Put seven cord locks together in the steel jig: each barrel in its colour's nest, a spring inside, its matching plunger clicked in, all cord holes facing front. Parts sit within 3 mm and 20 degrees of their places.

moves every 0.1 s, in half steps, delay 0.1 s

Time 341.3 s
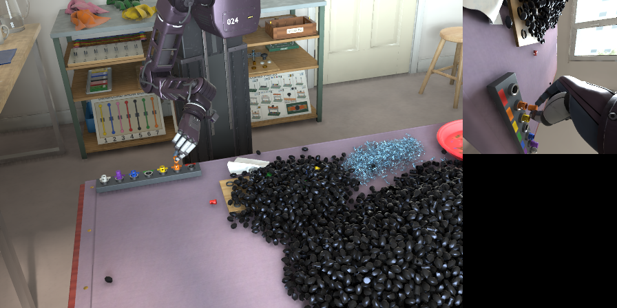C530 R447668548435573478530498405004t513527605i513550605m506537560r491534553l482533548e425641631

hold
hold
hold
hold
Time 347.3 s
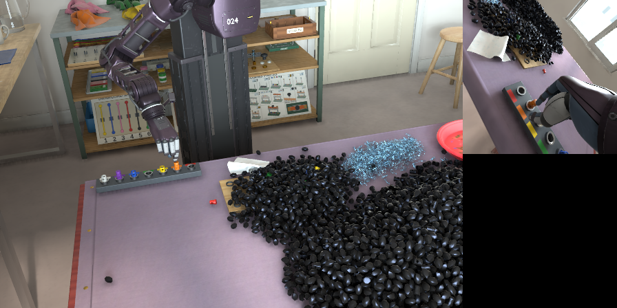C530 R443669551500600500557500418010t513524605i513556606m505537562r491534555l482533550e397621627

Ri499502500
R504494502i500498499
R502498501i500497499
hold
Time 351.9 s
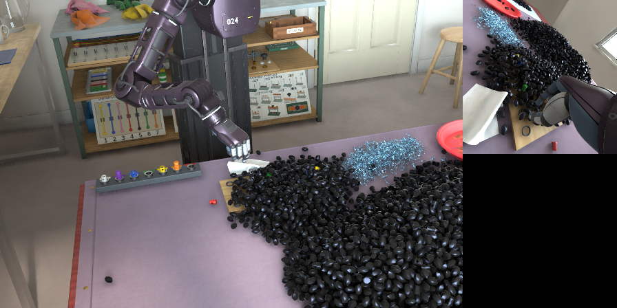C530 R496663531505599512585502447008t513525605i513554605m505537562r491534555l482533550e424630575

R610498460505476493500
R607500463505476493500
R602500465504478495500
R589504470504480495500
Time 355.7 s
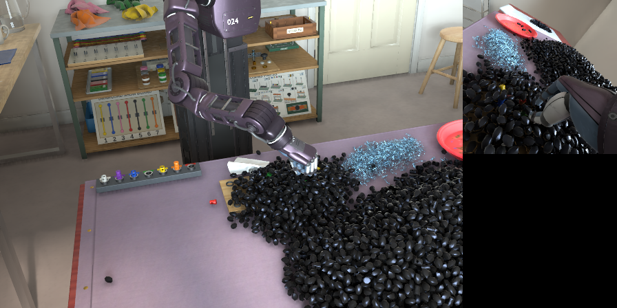C530 R531667518506598521596500473008t513525605i513554605m505537562r491534555l482533550e459625560

hold
hold
hold
hold
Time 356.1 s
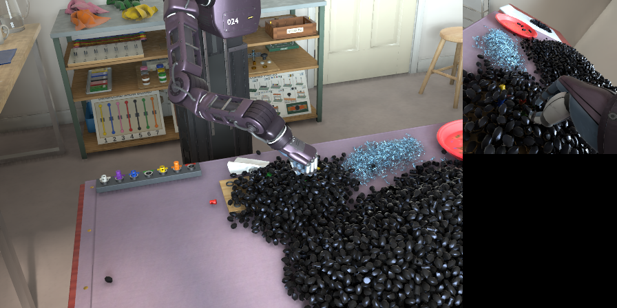C530 R531667518506598521596500473008t513525605i513554605m505537562r491534555l482533550e459625560

hold
hold
hold
R500504515496498500500t499503499i500498499
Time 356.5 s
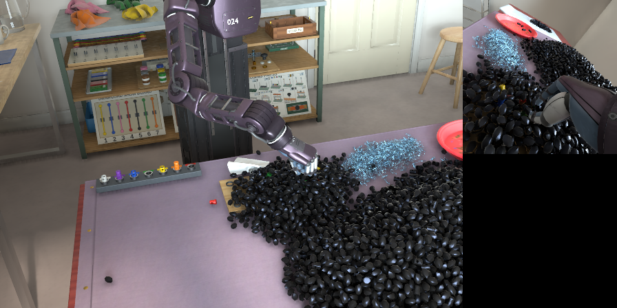C530 R531667518506598521596500473008t513525605i513554605m505537562r491534555l482533550e459625560

R502508527491498501500t500504499i501497499m500500499r500500499l501500499
R502512536490500502500t500503499m500499500r500499500l501500500
R503510534490500502500i500499500r500500499l501500499
R503512523m500500499
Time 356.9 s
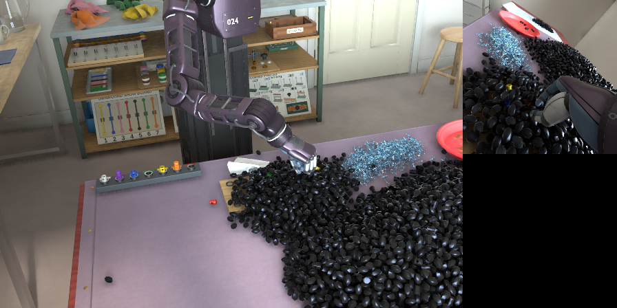C530 R531669523504599515596500474003t513528604i514551605m505536562r492534555l482533549e456628563

R503512508497500501500
R501508498r500500499
R499504493
R498502490l500501499
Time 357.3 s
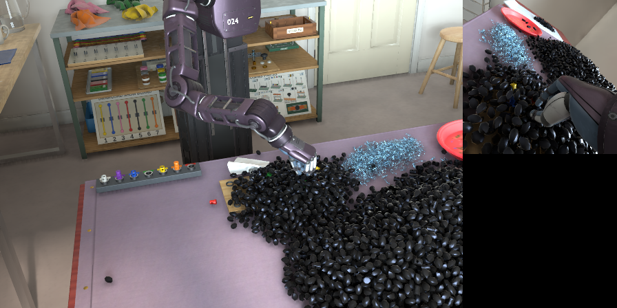C530 R531671523504599514596500473003t513528604i513551605m505537560r492534554l482533549e456629564

R498502488
R497500486
R494498482
R495498481
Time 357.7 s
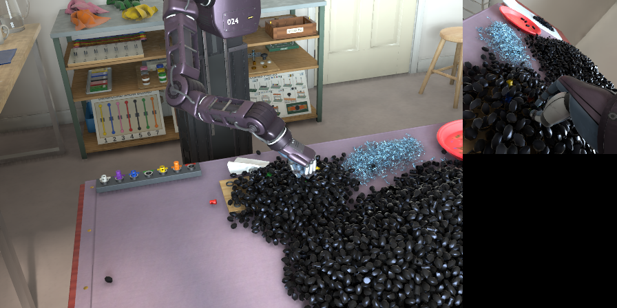C530 R531671520504599514596500474003t513528604i513551605m505537560r492534553l482533548e457628563

R495498481
R495498481
R494498482
R494500482
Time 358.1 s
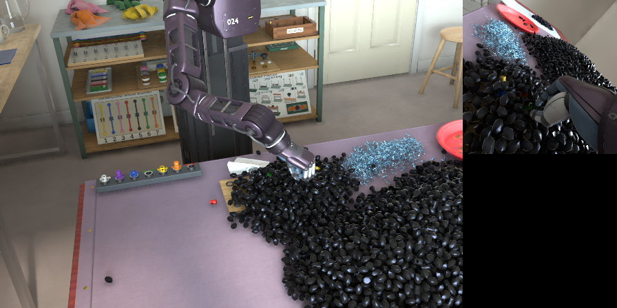C530 R529671516504599514596500474003t513528604i513551605m505537560r492534553l482533548e458626561

R495498481
R495498481
R496496483
R499488493t500499500l500500501
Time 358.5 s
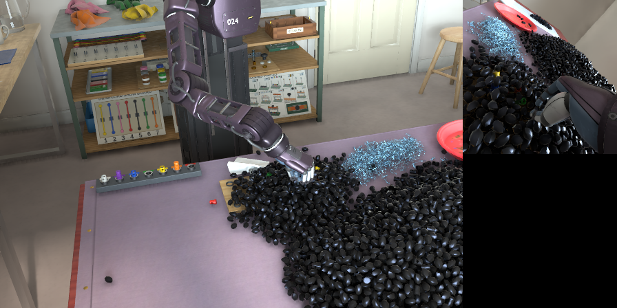C530 R528671512504599514596500474003t513528604i513551605m505537560r492534553l482533548e459624559

R504478506500500500500t500498500i500502500m500500501r500500501
R510478524507500499500t499497501m500500502r500500502l500499502
R516484535514500497500l500500501
R513492530l500500501
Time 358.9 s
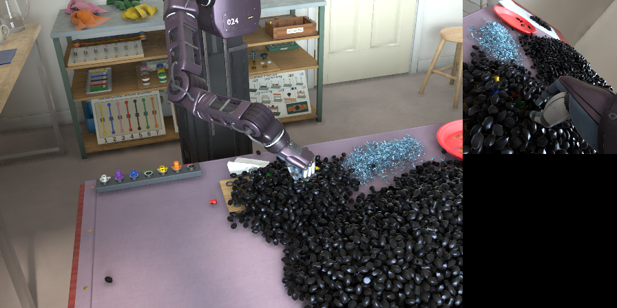C530 R530667516505598519596500473007t512525605i513553605m505537562r492534555l482533550e459624559

R507498514505500498500
hold
R499498502
hold
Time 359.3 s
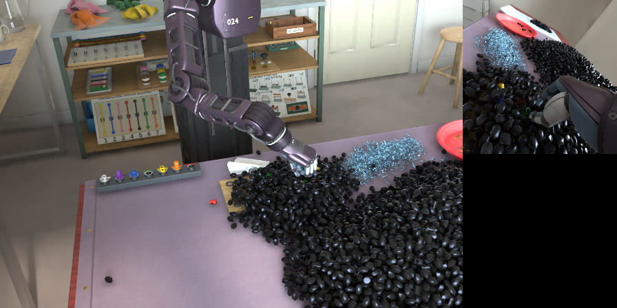C530 R531667517506598521596500473008t512525605i513553605m505537562r492534555l482533550e459624560

hold
hold
hold
hold
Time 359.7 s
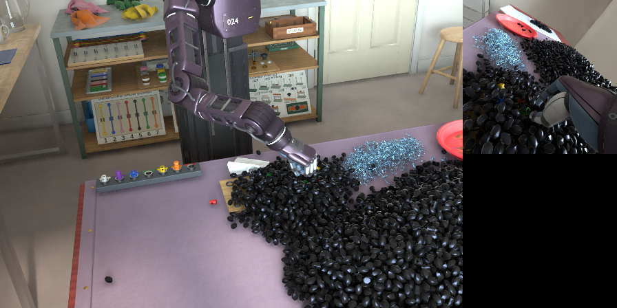C530 R531667517506598520596500473008t512525605i513553605m505537562r492534555l482533550e459625560

hold
hold
hold
hold
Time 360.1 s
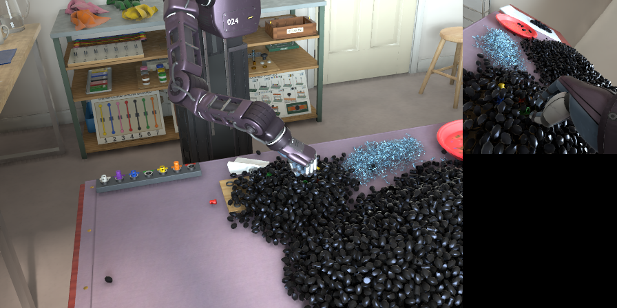C530 R531667517506598520596500473008t512525605i513553605m505537562r492534555l482533550e459625560

R503506503497490501500t500501500i499502501
R507514505497480501500i499500501
R508518508497474501500
R508516508497472501500
